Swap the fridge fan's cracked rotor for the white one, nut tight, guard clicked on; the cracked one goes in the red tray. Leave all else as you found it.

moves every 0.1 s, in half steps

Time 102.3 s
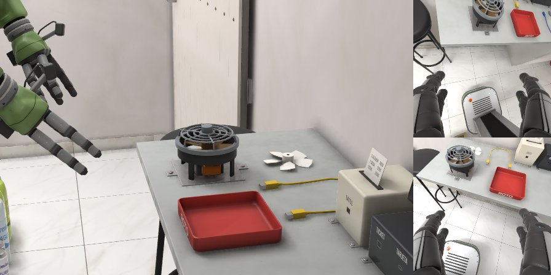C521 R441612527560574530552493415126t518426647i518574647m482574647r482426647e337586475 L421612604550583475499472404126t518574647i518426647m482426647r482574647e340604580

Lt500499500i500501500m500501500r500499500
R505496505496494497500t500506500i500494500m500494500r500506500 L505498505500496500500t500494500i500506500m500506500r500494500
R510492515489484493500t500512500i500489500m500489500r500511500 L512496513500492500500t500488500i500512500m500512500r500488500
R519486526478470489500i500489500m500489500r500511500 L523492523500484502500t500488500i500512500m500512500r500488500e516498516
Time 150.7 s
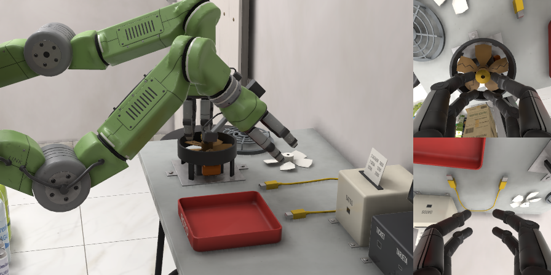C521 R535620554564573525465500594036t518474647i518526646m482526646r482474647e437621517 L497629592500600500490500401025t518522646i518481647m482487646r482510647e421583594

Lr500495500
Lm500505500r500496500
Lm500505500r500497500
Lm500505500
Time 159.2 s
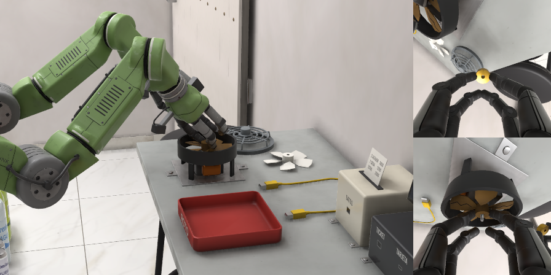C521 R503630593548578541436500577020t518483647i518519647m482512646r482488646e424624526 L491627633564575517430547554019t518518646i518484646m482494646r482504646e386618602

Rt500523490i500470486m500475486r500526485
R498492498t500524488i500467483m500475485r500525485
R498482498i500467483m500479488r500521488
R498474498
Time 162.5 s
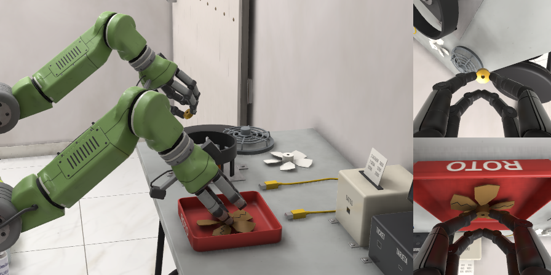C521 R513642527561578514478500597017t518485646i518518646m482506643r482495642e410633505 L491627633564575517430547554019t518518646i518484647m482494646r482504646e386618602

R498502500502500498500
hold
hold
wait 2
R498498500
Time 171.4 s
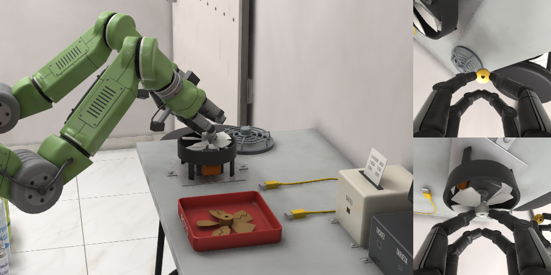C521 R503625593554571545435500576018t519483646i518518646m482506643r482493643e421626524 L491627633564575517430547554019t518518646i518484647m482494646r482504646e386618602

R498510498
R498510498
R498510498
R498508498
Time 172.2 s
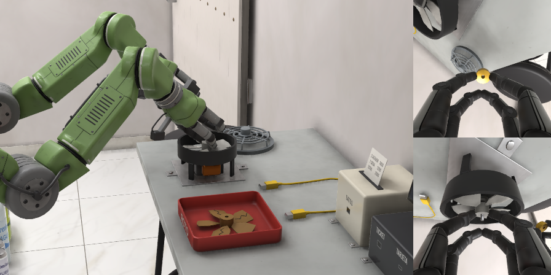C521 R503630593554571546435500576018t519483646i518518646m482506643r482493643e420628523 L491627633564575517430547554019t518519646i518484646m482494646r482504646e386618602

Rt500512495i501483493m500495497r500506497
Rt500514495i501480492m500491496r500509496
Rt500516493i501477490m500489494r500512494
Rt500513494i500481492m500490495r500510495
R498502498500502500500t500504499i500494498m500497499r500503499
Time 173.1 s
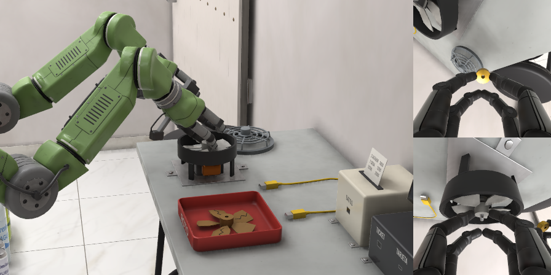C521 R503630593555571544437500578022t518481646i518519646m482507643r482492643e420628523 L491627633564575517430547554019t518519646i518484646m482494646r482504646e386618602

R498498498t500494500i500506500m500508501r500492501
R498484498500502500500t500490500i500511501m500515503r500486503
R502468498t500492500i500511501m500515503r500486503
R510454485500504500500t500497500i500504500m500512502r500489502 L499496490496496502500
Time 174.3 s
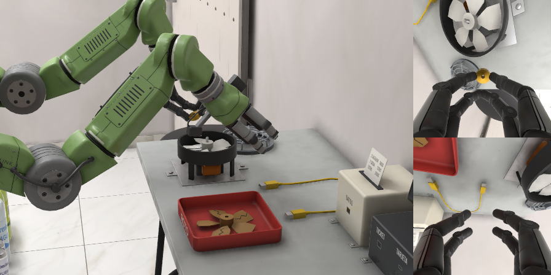C521 R528620563563572529458500591037t518473647i518527647m482527647r482474646e432621519 L494624617538592511408537511019t518519646i518484646m482494646r482504646e403606601

R545500442498514500500 L510486454480468521500
R533500457500510500500 L510488454482468520500
R520498471500508500500 L510488454485468522500
R508498485 L510486454485466522500
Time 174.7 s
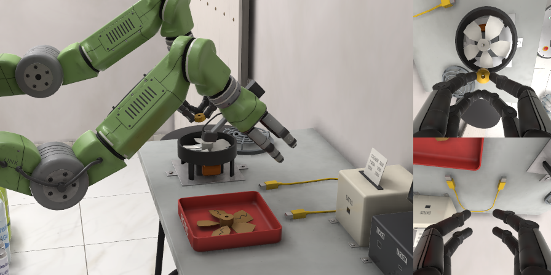C521 R535621554564573525465500594037t518473647i518527647m482527647r482474646e436620517 L497622606520598507404521484019t518519646i518484646m482494646r482504646e413596599

L510486454487466522500
L509488457489468522500
Re502498502 L509492459490470519500e539448489
L506506469492476515500e527462492
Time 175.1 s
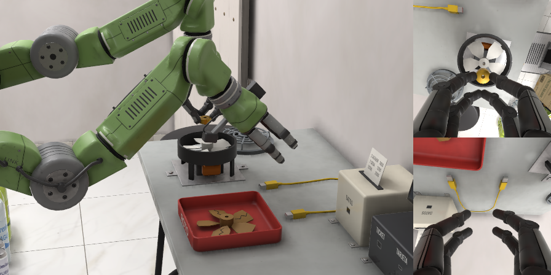C521 R535621554564573524465500594037t518473647i518527647m482527647r482474646e436620517 L499620598505600502408505462019t518519646i518484646m482494646r482504646e423585596

L503520477493482511500
Re508510503 L500524488e512502498
L498520496
L498510502
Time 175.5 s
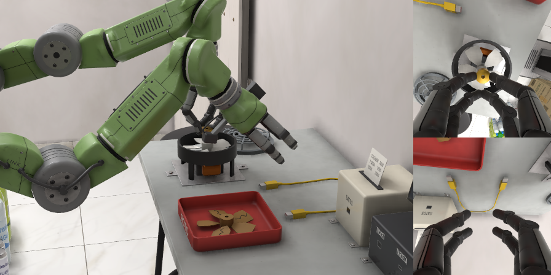C521 R535621554564573524465500594037t518473647i518527647m482527647r482474646e436621517 L499625595499600500411499455019t518519646i518484646m482494646r482504646e425584595

R498494500 L498500502
hold
hold
hold
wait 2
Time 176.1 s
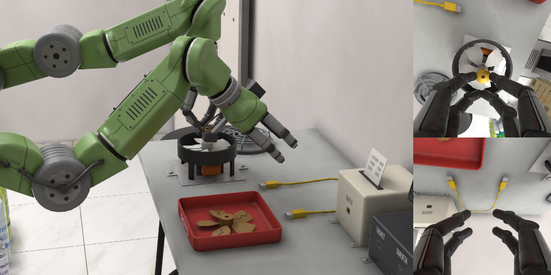C521 R535621554564573524465500594037t518473647i518527647m482527647r482474646e436621517 L499625595500600500411500455019t518519646i518484646m482494646r482504646e425584595

L496498502
hold
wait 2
L498500500
L498504500
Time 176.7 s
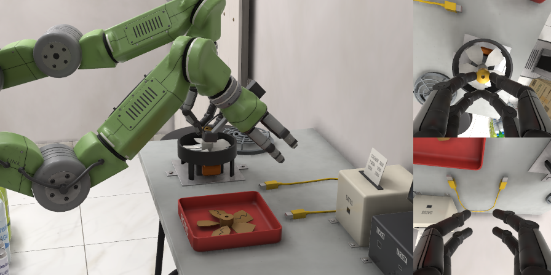C521 R535621554564573524465500594037t518473647i518527647m482527647r482474646e436621517 L499626595500600500411500455019t518519646i518484646m482494646r482504646e425585596

L496508501
L496510501
L498508500
L498508498
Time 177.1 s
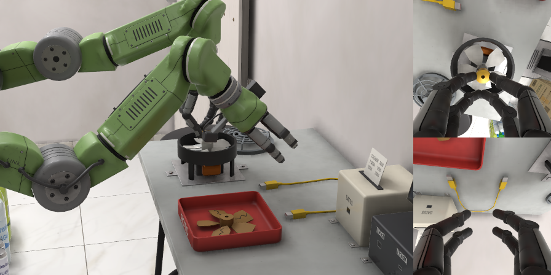C521 R535621554564573524465500594037t518473647i518527647m482527647r482474646e436621517 L499628595500600500411500455019t518519646i518484646m482494646r482504646e425586596

L498508498
L498508500
L496506501
hold
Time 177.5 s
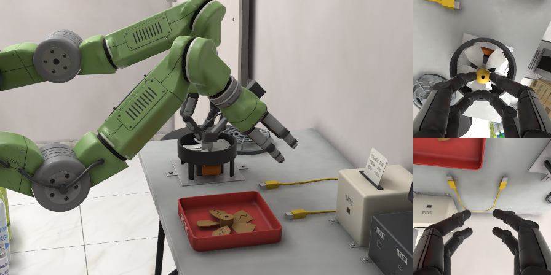C521 R535621554564573524465500594037t518473647i518527647m482527647r482474646e436621517 L499629595500600500411500455019t518518646i518484646m482494646r482504646e425587596

hold
L500506502500522500500
L502506502502550500500
L508504501502582502500
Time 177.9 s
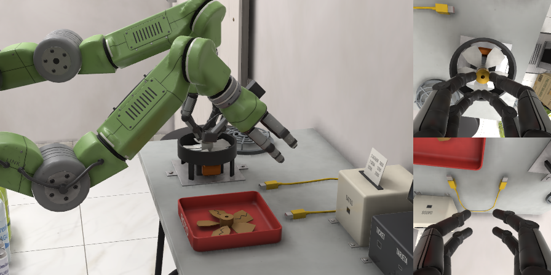C521 R535621554564573524465500594037t518473647i518527647m482527647r482474646e436621517 L500629595501600500404501471019t518518646i518483646m482494646r482504646e425587596

L512506500500606502500
L514506496500616500500
Re502498500 L513504494500618500500e516488496
L511504491502620500500e515496494
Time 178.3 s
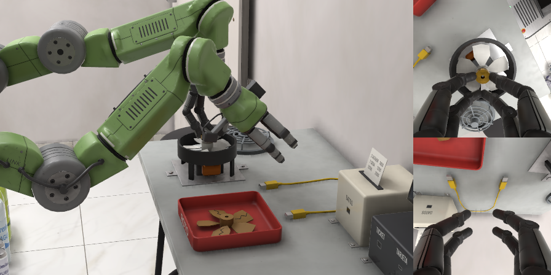C521 R535621554564573524465500594037t518473647i518527647m482527647r482474646e436621517 L504629595500600499414500550019t518518646i518483646m482494646r482504646e428582596

Re502496500 L508506487502620500500e513500492
L504506485500618500500e509498493
L502506484500618500500e505498493
L498506482502620500500e501504492
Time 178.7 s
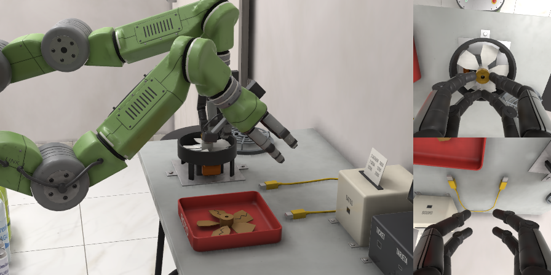C521 R535621554564573524465500594037t518473647i518527647m482527647r482474646e436620517 L506629592500600500484500599019t518518646i518483646m482494646r482504646e430581594

L494506483502620500500e499506492
L490506485500620500500e495506493
L486506488500620500500e491508495
L483506490500620500500t500486494i501521491e489510495
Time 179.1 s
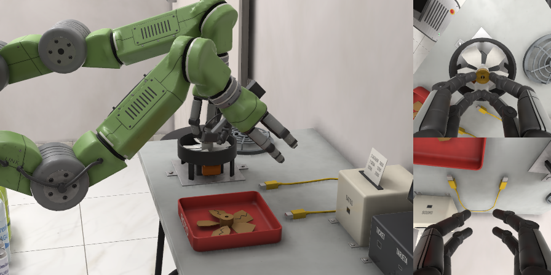C521 R535621554564573524465500594037t518473647i518527647m482527647r482474646e436620517 L505629588500600500567500574019t518518646i518483646m482494646r482504646e428581592

L481506492500618500500e490510497
L479506497500618500500e488512498
L480506501500620500500e488510500
Re504504501 L480506505500620500500e486504502
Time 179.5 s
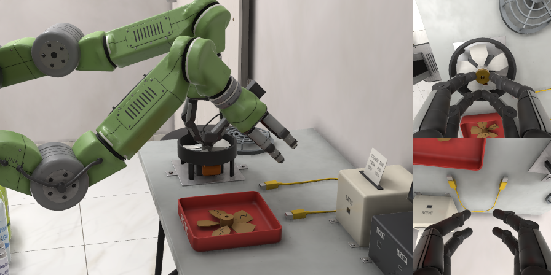C521 R535621554564573524465500594037t518473647i518527647m482527647r482474646e436620517 L501629586500600500600500495019t518518645i518483646m482494646r482504646e425583592

L481504509500618500500e484504504
L481504512500618502500e487506506
L484506514500620502500e491506507
L488504518500620500500e495504507
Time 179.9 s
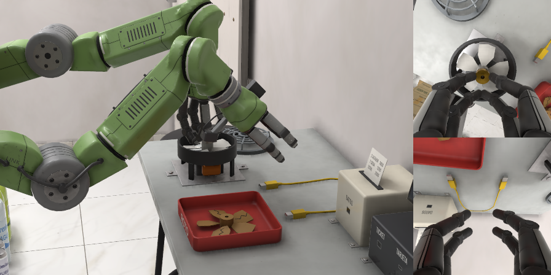C521 R535621554564573524465500594037t518473647i518527647m482527647r482474646e436620517 L498629588500600500560500420019t518518645i518483646m482494646r482504646e422584593

L490504517500614500500e495504509
L494504515500594500500e501502506
Re502502500 L497504510500566502500e503494506
L497502506500536502500
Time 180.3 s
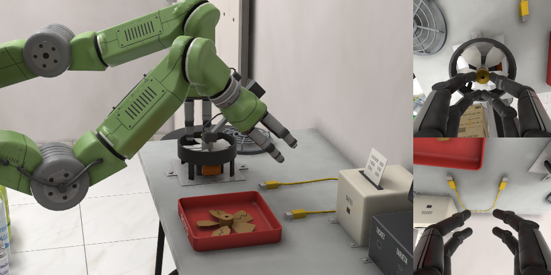C521 R535621554564573524465500594037t518473647i518527647m482527647r482474646e436620517 L497629591501600500495500400019t519518645i518483646m482494646r482504646e421583594

L496498502
L498496500
L498494500
hold
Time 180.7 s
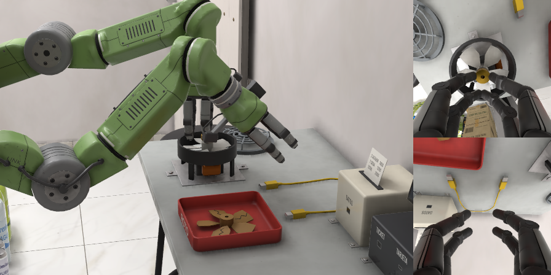C521 R535621554564573524465500594037t518473647i518527647m482527647r482474646e436620517 L497629592500600500490500400019t519518645i518483646m482494646r482504646e421582594

hold
L498498500t500490496i501517494m500518491r500482491
L496502499500498498500t500496499i500506499m500506498r500494498
Lt500501500i500499500m500499500r500501500
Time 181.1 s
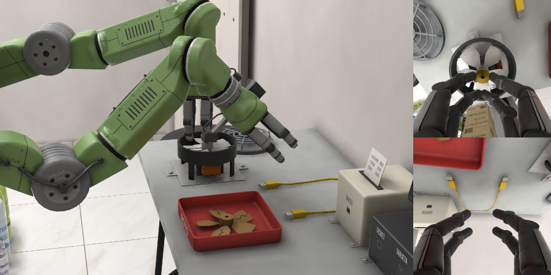C521 R535621554564573524465500594037t518473647i518527647m482527647r482474646e436620517 L497629592501600500491500400020t519518646i518482647m482493647r482505647e421583594

L498502498500494500500t500501500i500499500m500499500
L498502496500474500500t500502499i500499499m500498499r500501499
L499500492500450500500t500502500i500498500m500498500r500502500
L500500488500422500500t500506501i500495500m500493500r500507500
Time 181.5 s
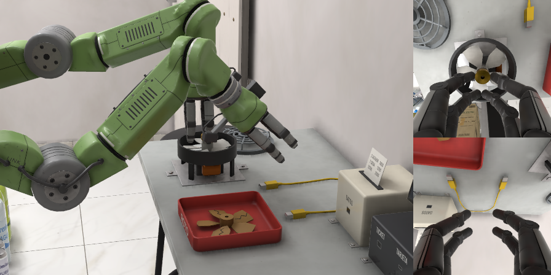C521 R535621554564573524465500594037t518473647i518527647m482527647r482474646e436620517 L497629591500600500511500401025t519521645i518480646m482491646r482507647e421584594

L502498486500398500500t500509501i500493500m500487500r500513500
L506498485500386500500t500506501m500487500r500515500
L510498487500382500500t500502500i500498500m500490500r500512500
L513500490500382500500t500497500i500502500e522508495
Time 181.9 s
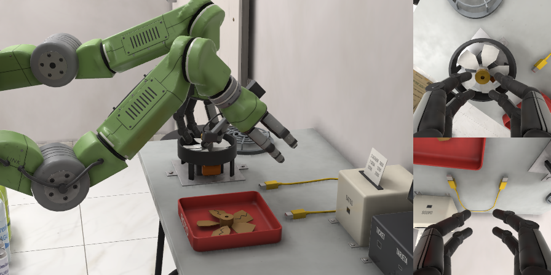C521 R535621554564573524465500594037t518473647i518527647m482527647r482474646e436620517 L499629587500600500586500449038t519528647i518474646m482478647r482522647e424588592

L513498494500384500500t500496500e518500498
Re504500501 L514498498500384500500i500502500e518498500
Re502496500 L514498502500384500500t500498500e520500499
Re500494500 L515498506500382498500e518502502
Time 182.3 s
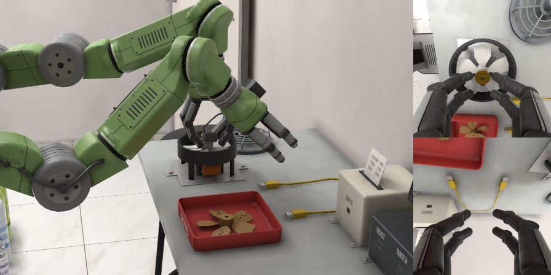C521 R535621554564573524465500594037t518473647i518527647m482527647r482474646e436620517 L503629587499600500594501534032t519524646i518477646m482477647r482523647e428588592

L513498508500382498500e514500502
Re502498500 L509498511500384500500e515502506
L506498515500384500500e513502506
Re502498500 L504498518500384500500e509502509
